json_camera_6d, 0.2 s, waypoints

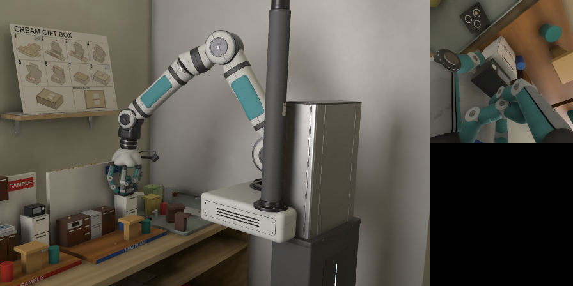R -317 162 1560, -13 98 18, -55 8 -83, 51, tips 0 -51 147, -14 4 121, 14 20 147, -14 20 147, 20 7 92. Base. Camera 534, 3 -99 -14
{"arm": {"position": [-0.317, 0.162, 1.560], "rotation": [0.824, 0.204, -0.528, -0.552, 0.082, -0.830], "gripper": 0.051, "thumb": [0.000, -0.051, 0.147], "index": [-0.014, 0.004, 0.121], "middle": [0.014, 0.020, 0.147], "ring": [-0.014, 0.020, 0.147], "little": [0.020, 0.007, 0.092]}, "base": [0.000, 0.000, 0.000]}

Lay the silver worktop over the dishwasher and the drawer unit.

{"arm": {"position": [-0.310, 0.139, 1.559], "rotation": [0.824, 0.204, -0.528, -0.552, 0.082, -0.830], "gripper": 0.051, "thumb": [0.000, -0.051, 0.147], "index": [-0.016, 0.005, 0.118], "middle": [0.015, 0.021, 0.147], "ring": [-0.015, 0.020, 0.147], "little": [0.020, 0.007, 0.094]}, "base": [0.000, 0.000, -0.001]}
